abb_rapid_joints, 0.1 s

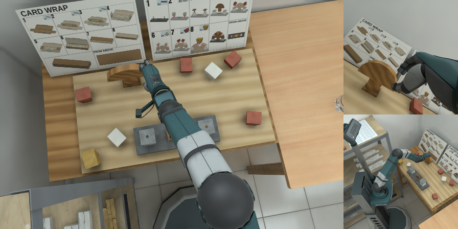R joints -44 47 97 -24 16, 552 500 197, 18 40 -90, 81 46 37, 37, tips 15 21 124, 21 73 125, 4 74 125. Torso joints 738. Base. Camera 270 297 1087, 21 7 -98, 35 -94 1
MoveAbsJ [-43.5,47.2,96.9,-24.4,16.3], vmax, fine, tool0;
g_MoveTo 37.1;
Set_thumb [15.3,21.2,124.1];
Set_index [21.0,72.7,124.8];
Set_middle [4.1,73.9,125.1];
Set_torso [738.0];
Set_base [0.0,0.0,0.0];

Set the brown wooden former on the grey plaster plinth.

MoveAbsJ [-45.5,52.4,76.4,3.9,19.9], vmax, fine, tool0;
g_MoveTo 43.4;
Set_thumb [15.4,17.6,124.7];
Set_index [21.0,75.9,125.1];
Set_middle [4.1,75.7,125.4];
